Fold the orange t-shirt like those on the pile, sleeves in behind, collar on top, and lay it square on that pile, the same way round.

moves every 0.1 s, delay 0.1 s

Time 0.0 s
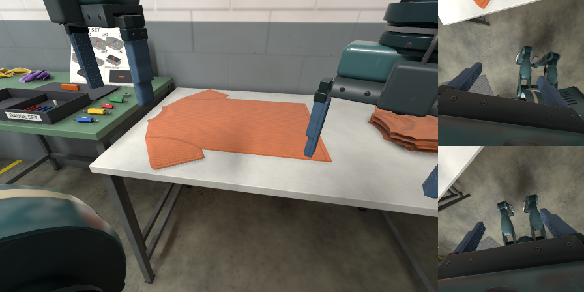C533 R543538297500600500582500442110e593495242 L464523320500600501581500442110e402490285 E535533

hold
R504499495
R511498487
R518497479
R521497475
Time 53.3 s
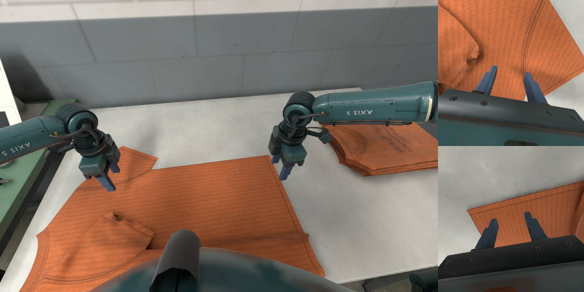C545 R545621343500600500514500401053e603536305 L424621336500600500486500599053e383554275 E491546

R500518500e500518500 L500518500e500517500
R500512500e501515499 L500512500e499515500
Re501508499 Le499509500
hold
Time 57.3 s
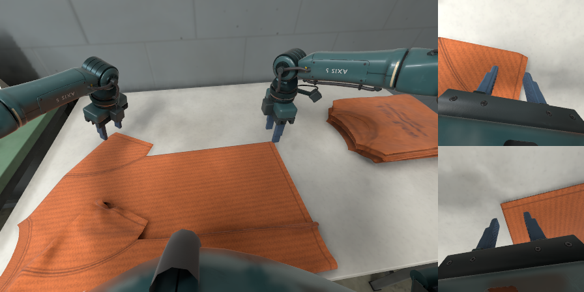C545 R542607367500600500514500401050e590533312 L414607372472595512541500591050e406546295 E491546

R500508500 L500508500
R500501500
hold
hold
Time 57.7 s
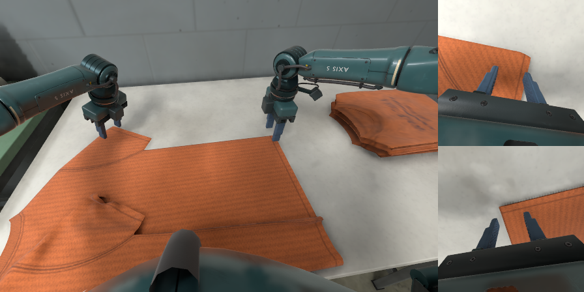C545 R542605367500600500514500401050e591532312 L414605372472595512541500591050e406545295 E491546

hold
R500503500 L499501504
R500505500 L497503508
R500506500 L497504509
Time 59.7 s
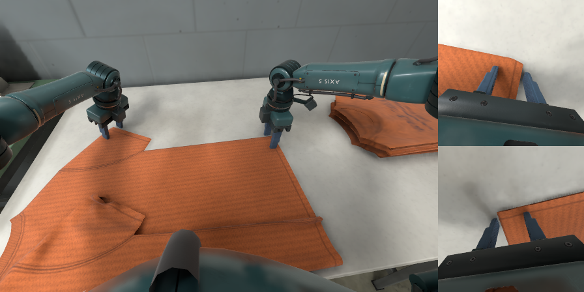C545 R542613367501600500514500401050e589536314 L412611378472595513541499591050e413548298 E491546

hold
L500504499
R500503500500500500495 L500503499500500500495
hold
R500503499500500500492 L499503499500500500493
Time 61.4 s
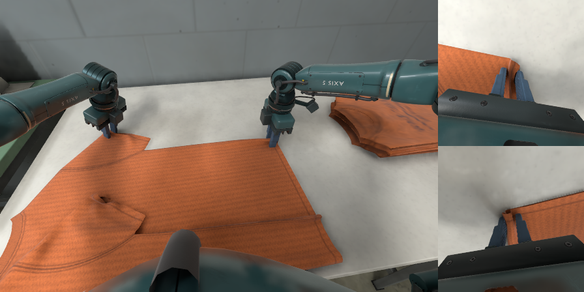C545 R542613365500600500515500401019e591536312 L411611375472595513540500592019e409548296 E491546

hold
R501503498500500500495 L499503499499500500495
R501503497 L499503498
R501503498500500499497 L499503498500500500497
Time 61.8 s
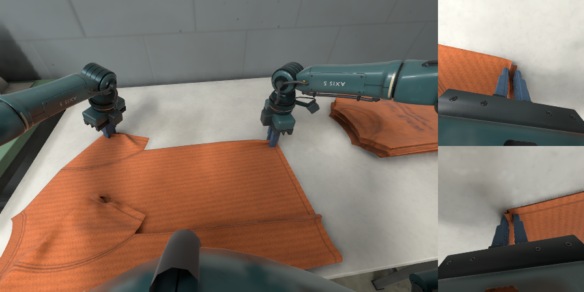C545 R542613364500600500515500401011e592536312 L410611375471595513540500592011e408548296 E491546

R501503498 L499503498
R501503498500500500497 L499503498500500500497
R501503497
R501503497 L499503498
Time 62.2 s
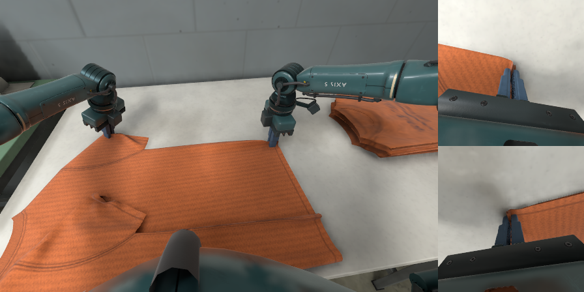C545 R542613363500600500515500401004e592535312 L410611374471595513540500592005e406548295 E491546

L498503498
R501503498 L498503498
R501503498500501500490
hold
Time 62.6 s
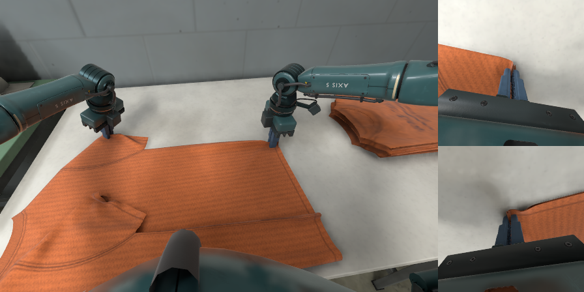C545 R542613362500600500515500401004e593535311 L410611373471595513540500592005e405548295 E491546

R501503499499500499500
hold
hold
R501497499500500500500 L500489498500498501500
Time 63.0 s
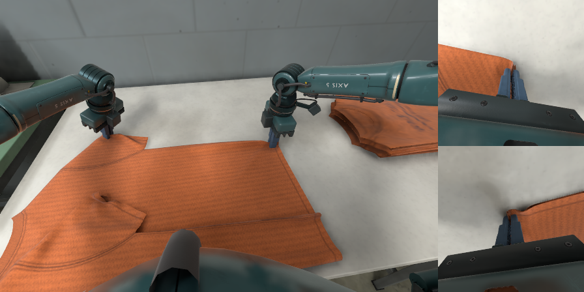C545 R542613362500600500514500401003e593535311 L410611373471595513540500592005e405548295 E491546

R501491498501500500500 L501475497500495502500
R501489498 L502468496501494502500
R501489498501500500500 L502470493501494502500
R500490498 L501473491501494502500
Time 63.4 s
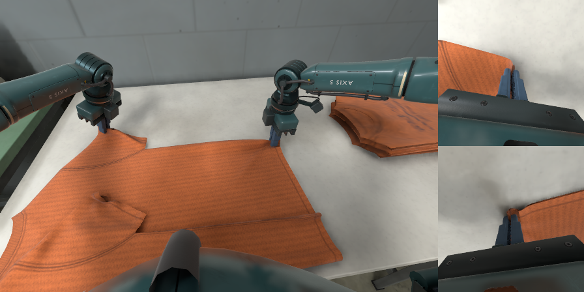C545 R543610361500600501514501401003e594534310 L410602371469594512535500594005e404543294 E491546

R501491497501500500500 L501473490500494502500
R501492496 L501474489500494502500
R501492496501500500500 L503475487501494502500
R501492495 L503476485501494503500
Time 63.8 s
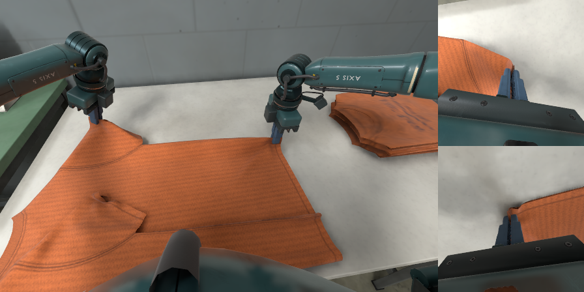C545 R543606360500600502514502401003e596532309 L411590367465593510526500596005e401538293 E491546

R502492494501500500500 L502477483500493503500
R502493494 L503479482500494502500
R501493494501500501500 L503481481501494502500
R501493493 L503482479501494502500
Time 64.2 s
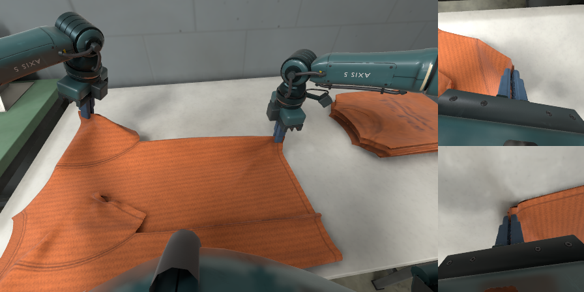C545 R544603357500600504514504401003e599530307 L412580359461592508517499598005e397533290 E491546

R502494493501500500500 L503483478500494502500
R501495492 L504484477500494502500e493484492
R501495492501500500500 L504486476500493502500e493481491
R502495491 L504487475501493502500e494480491
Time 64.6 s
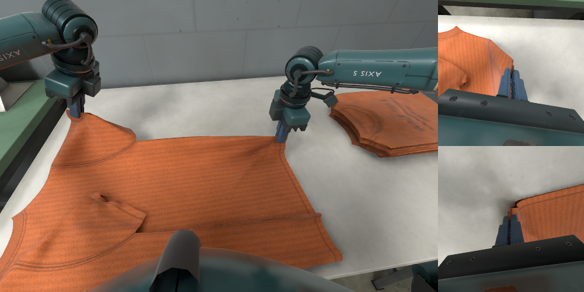C545 R544600354500600505514505401003e601529305 L414572350457590505509498600005e393528287 E491546

R502496491501500500500 L504489475501494502500e494483491
R502498491 L504491474500494502500e494484490
R502498491501500500500 L504493473500494502500e495483490
R502498491 L504495472500494502500e496483490
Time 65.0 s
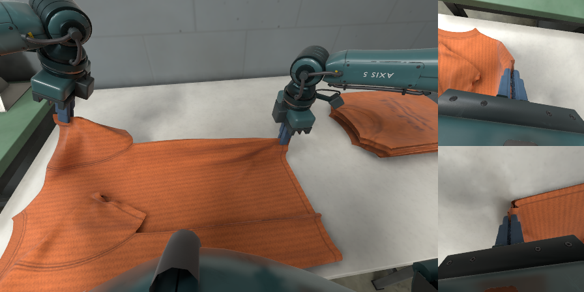C545 R545598350499600507514507401003e604528303 L415568339454589503499497600005e390520282 E491546

R501498490501500500500 L505497472500493502500e497483490
R502500490 L504499472500493502500e497485490
R502500491501500500500 L504500475501494502500e497487491
R501500495 L502500484e499492495
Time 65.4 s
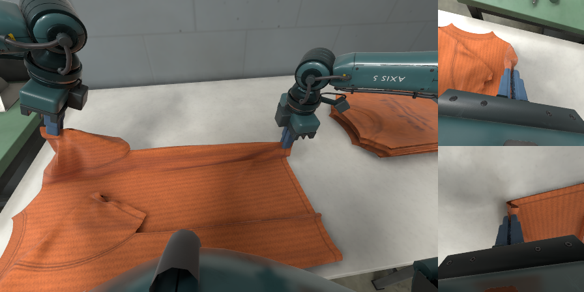C545 R545597346499600508514508401003e607528301 L417566326451587499490496599005e389513278 E491546

hold
hold
hold
hold
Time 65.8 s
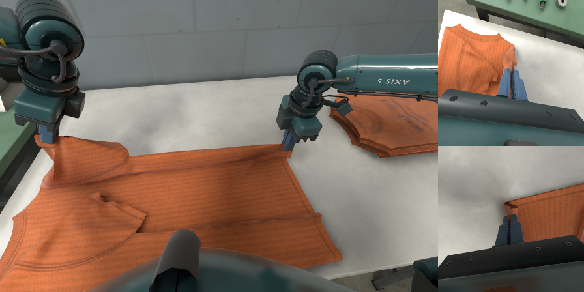C545 R546598345499600509514509401003e608528300 L418566322450587498487495599005e388511276 E491546

L501500501
R500500502 L500500503 B498500500
R499500504 L499500504 B496500500
R499500506 L499500505 B494500500
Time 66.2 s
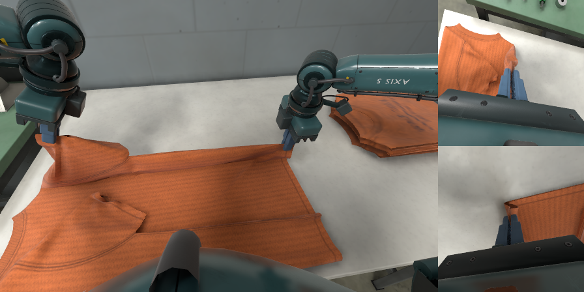C545 R546598345499600509514509401003e608528300 L418566323450587498487495599005e388511276 E491546

R499500508 L499500508 B492500500
R499500510 L499500510 B490500500
R498500511 L499500510 B489500500
R498500512 L498500512 B488500500
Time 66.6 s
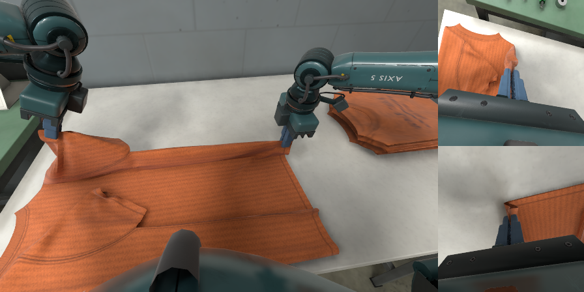C545 R545598348499600508514508401003e606528301 L417566326450587498487495599005e390511278 E491546

R498500513 L498500514 B487500500
R498499514e493497505 L498500514 B486500500
R497499515e490497507 L498500514 B485500500
R497500516 L497500515 B484500500
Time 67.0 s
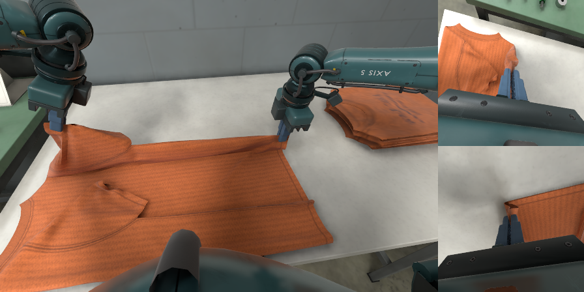C545 R544598354499600508514508401003e603528304 L417566332450587498487495599005e392512280 E491546

R498501516 L497500516 B484500500
R498500516 L498500516 B484500500
R497500515 L498500516 B484500500
R497500515 L498500515500500500500 B485500500
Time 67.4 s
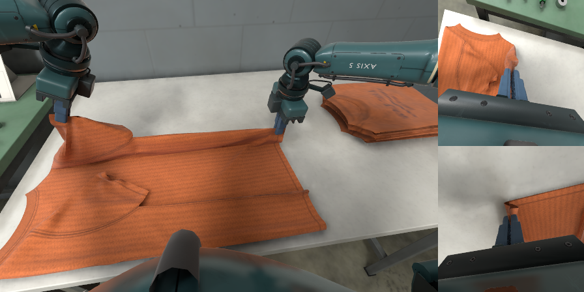C545 R543597361499600509514509401003e598528307 L416566339450587498487495599005e395512284 E491546

R498500515 L498500514 B486500500
R498500514 L498500514 B487500500
R498500512 L498500513 B487500500
R498500511 L499500511 B488500500
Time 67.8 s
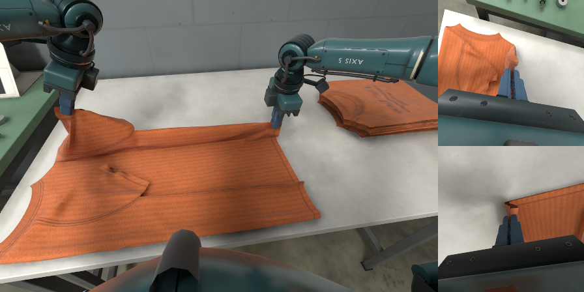C545 R542597368499600509514509401003e594529310 L415566345450587497487496599005e398513286 E491546

R499500509 L499500509 B490500500
R499500508 L499500508 B492500500
R499500507 L499500506 B494500500
R499500505 L499500504 B496500500
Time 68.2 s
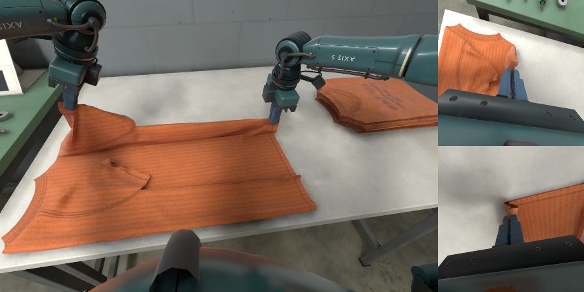C545 R542597372499600509514509401003e591529312 L414566349450587497487496599005e401514289 E491546

L499500503 B497500500
R500500501
hold
hold
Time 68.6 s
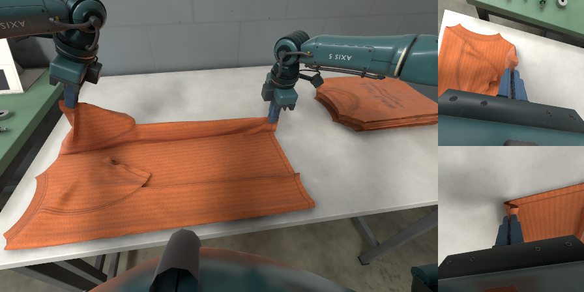C545 R542597373500600509514509401003e590530312 L414566351450587498487495599005e402514289 E491546

hold
hold
hold
hold
R501500497503500500500 L501501490503498499500
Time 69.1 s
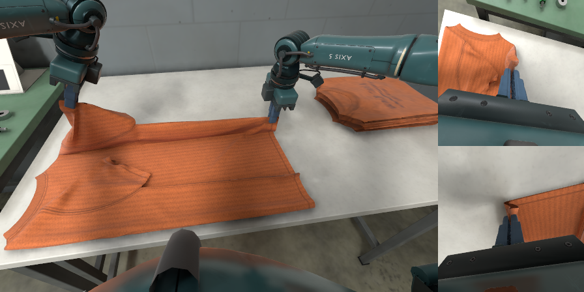C545 R542597373500600509514509401003e590529312 L414566351450587498487495599005e402514289 E491546

R501501494505500501500 L502503481507496499500
R501501493506500501500 L503504477508495499500
R501501494506500501500 L503505478508495499500
R501502494507500501500 L503506479508495499500
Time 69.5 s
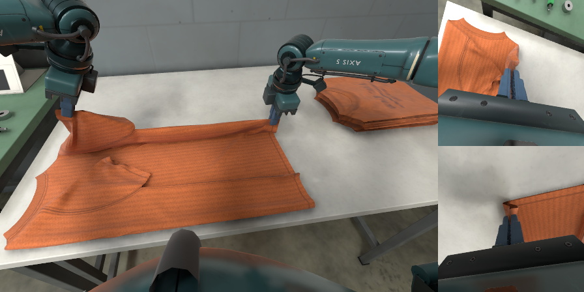C545 R542598371499599516514516402003e594529310 L415568343451587504482486597005e396514285 E491546

R501502493507500501500 L503507479507495498500
R501502494506500502500 L503508480507496498500
R501503495506500502500 L502510480508496499500
R501503494506500501500 L502511480508495499500
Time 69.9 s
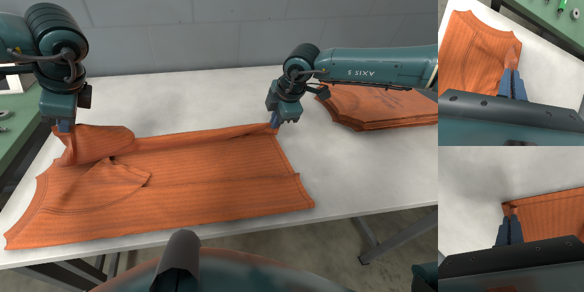C545 R542599368497597526514526404003e599529307 L416571334453587511475475594005e389515278 E491546

R501503494506500501500 L503512481507495499500
R501503495507500501500 L503513482507495499500
R501504495507500501500 L502514483508495499500
R501504495506500501500 L502515483508496498500
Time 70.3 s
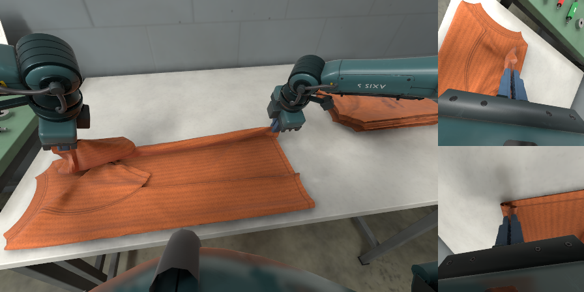C545 R543600366495593535514536408003e603530304 L417576326453586518468464588005e384517274 E491546

R501504495506500501500 L502516484507496498500
R501505495507500501500 L502516485507495499500e495505495
R501505495506500501500 L502517485508495499500e496505496
R501505496506500501500 L502517487508496499500
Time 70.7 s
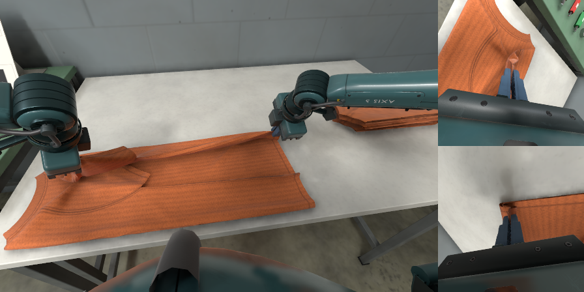C545 R543602363494590544513545411003e607531301 L418583319453585525461455581005e380520271 E491546

R500505497507500501500 L502519488507496499500
R500505496507500501500 L502520489508495499500
R501505496506500502500 L502520489508495498500
R501505497506500502500 L501520490508496498500
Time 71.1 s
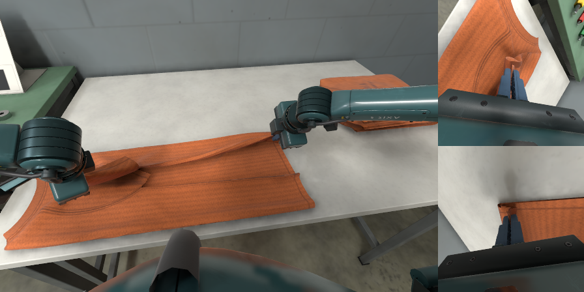C545 R543604362493585553513553416003e609534299 L419592314452582532455446572004e379525270 E491546

R500505497506500501500 L501519492507496499500
L501512496
R500501500 L501504499501499500500
hold
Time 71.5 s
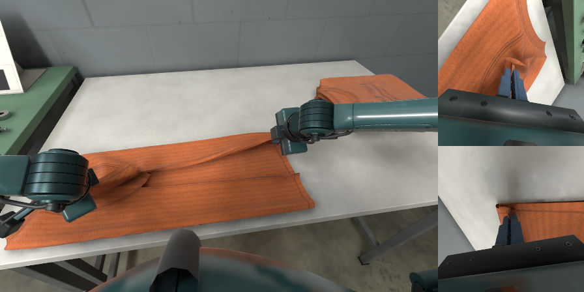C545 R543606361492581558512559420003e611536297 L419599311452580536452442565004e378530271 E491546

hold
hold
R500500500501500500500
hold
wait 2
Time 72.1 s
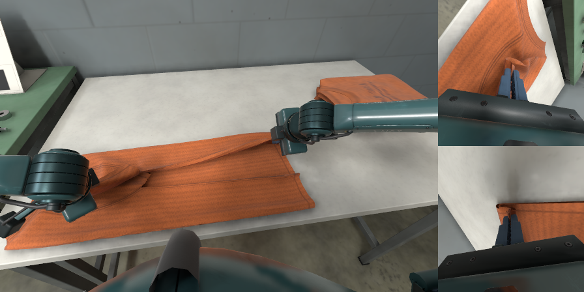C545 R543606361492581558512559420003e611536297 L419599311452580536451442565004e379530271 E491546

hold
R500502497e500497500 L500504498
R501503495 L500509497
R500503495 L500511496
R501504495500500500510 L500509497501500500510
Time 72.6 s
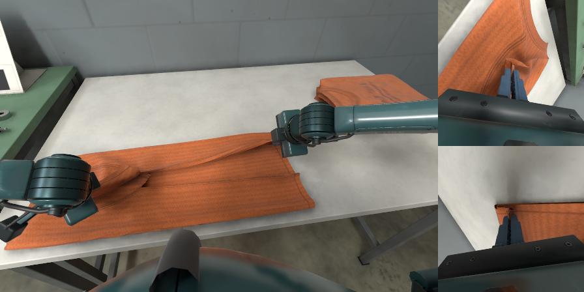C545 R544607360492581558512559420003e611536297 L419601310452580536451441565004e379531271 E491546

R501503496500500500505 L500506497500500500504
R501501498500500500509 L500502499500500500503
R500500499 L500500499
R500500499
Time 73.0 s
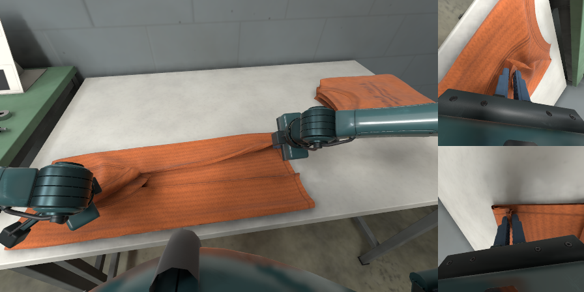C545 R544608358492581558512559420011e612536297 L419603309452580536451441565013e379532272 E491546

hold
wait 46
R500500500500500500507 L500500500500500500507
hold
R500500499 L500500499
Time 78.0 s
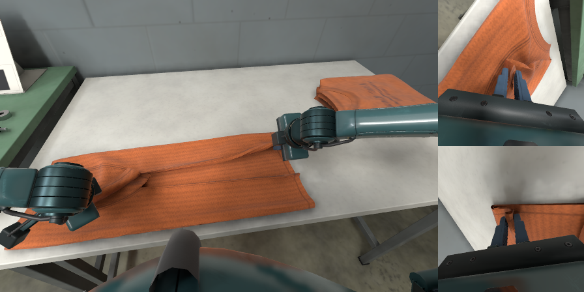C545 R544608358492581558512559420018e612536296 L419603309452580536451441565014e379532271 E491546

hold
R500500500500500500506 L500500500500500500507
R500500500 L500500500
L500500499
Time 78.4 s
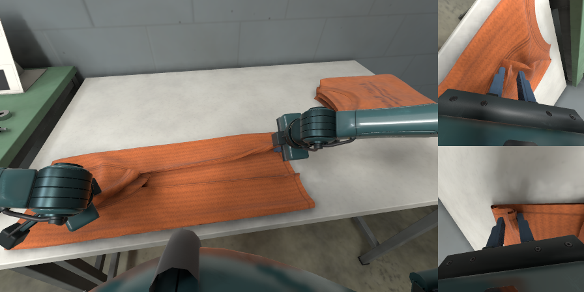C545 R544608358492581558512559420027e612536296 L419603309452580536451441565027e379532271 E491546

R500499499
hold
R500500500
hold
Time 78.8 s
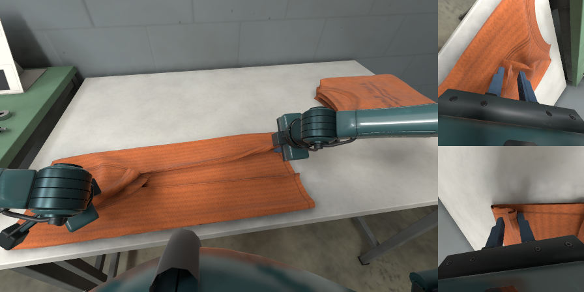C545 R544608358492581558512559420027e612536296 L419603309452580536451441565027e378532271 E491546

hold
hold
hold
R499500500
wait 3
R500501500494500499500 L500501500495500495500
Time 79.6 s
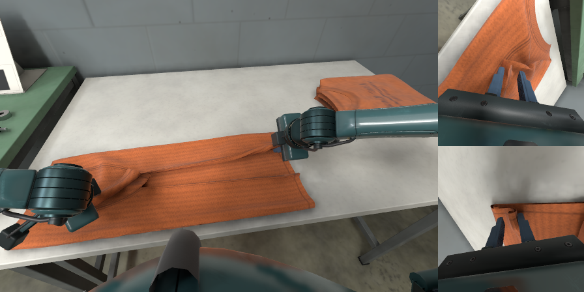C545 R544608358492581558512559420027e612536296 L419603309452580536451441565027e378532271 E491546

R501502500488500498500 L501503500491500489503
R500501500487500498500 L501503500490500487500
R500502499486500498500 L501502500490500487500
R500502500486500498500 L502502500490500487500
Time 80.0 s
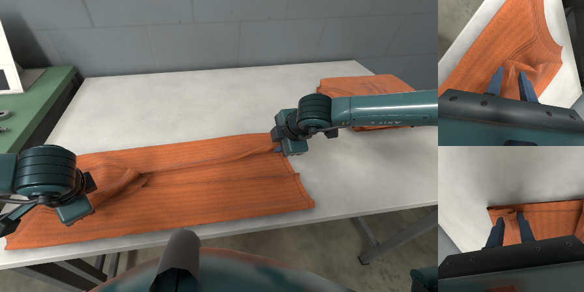C545 R544608357494589544513545412027e610534299 L420604309465590525444458571030e375532266 E491546

R500501500487500498500 L501503500490499487500
R500501499487500497500 L501503500490499487500e495499489
R500502500486500497500 L501503500490500488500
R500502500486500498500 L501503500490500488500
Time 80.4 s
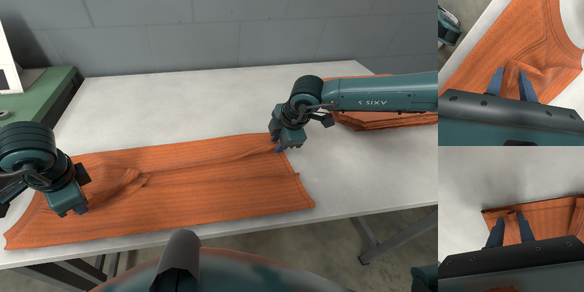C545 R544609357497597525514525404027e605532303 L420605309483598511437481575030e372531260 E491546

R500502500487500498500 L501503499490500487503
R500502500487500498500e484497511 L502503499490499487500
R500502499487500498500 L502503499490499488505
R500501496492500499500 L505501496494500493500
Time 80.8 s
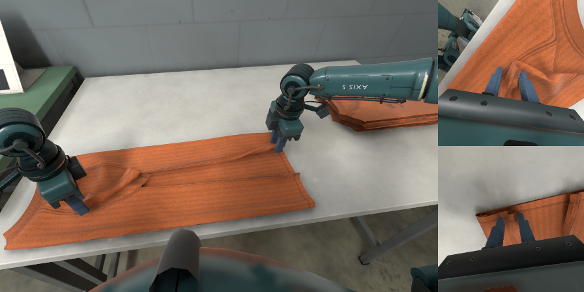C545 R544610357499600505514505401027e599532307 L421606308502600495435505576038e371532258 E491546

R501501492 L508500492499500498506
R502500490 L510499489
R502500491 L509499489500500500505
R502501491 L509500490
